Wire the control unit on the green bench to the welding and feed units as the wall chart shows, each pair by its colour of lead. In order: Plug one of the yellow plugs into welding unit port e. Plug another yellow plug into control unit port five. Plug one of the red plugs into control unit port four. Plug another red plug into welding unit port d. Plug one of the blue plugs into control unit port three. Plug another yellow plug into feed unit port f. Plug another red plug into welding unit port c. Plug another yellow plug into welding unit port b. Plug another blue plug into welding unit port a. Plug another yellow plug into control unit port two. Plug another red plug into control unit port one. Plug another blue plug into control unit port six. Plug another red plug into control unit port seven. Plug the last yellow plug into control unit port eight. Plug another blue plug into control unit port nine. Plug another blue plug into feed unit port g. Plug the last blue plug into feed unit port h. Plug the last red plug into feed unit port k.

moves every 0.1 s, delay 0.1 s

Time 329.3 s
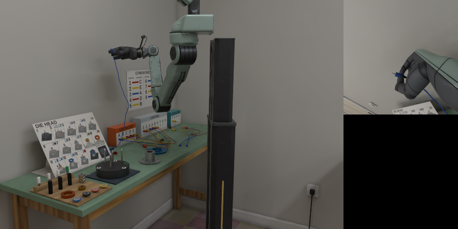C510 R408487731432514428427496568000t522541628i524568631m508554576r487552567e484564723

R500500500500500501500
R500493501
R501485503500501501500
R501482503500502502500
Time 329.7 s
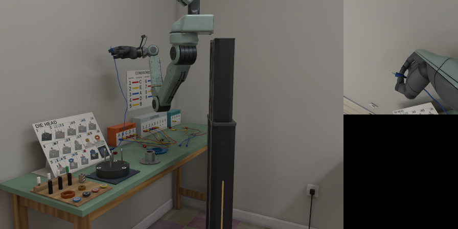C510 R408484732432513428427495568000t522541628i524568631m508554576r487552567e483563724

R501483503500502502500
R500484503500501502500
R500484503500501502500
R501484503500502502500
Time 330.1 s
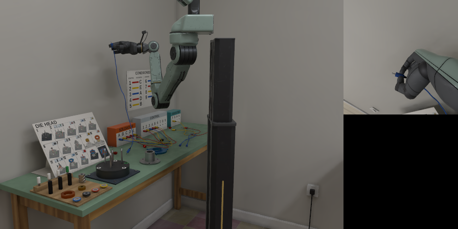C510 R408477733430511430429493570000t522541628i524568631m508554576r487552567e482559728

R501483502
R501484502500501501500
R501484502500502502500
R502484502
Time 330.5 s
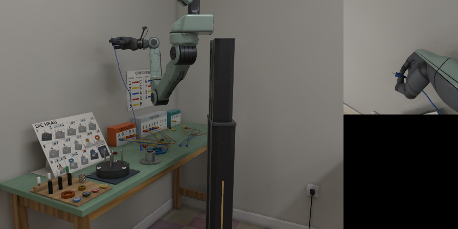C510 R408470734428509432431491572000t522541628i524568631m508554576r487552567e481554732

R502484501500501501500
R502482502500502502500
R503478502500502502500
R505467503500503502500
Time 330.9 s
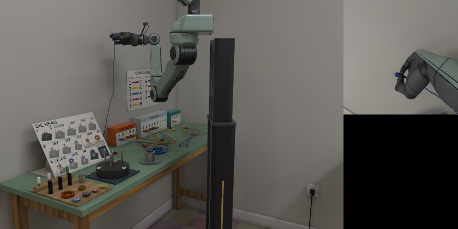C510 R409461735426508433433490573000t522541628i524568631m508554576r487552567e480548736

R507456504500504503500
R511452507500505504500
R516453511500506504500
R523458517500507503500
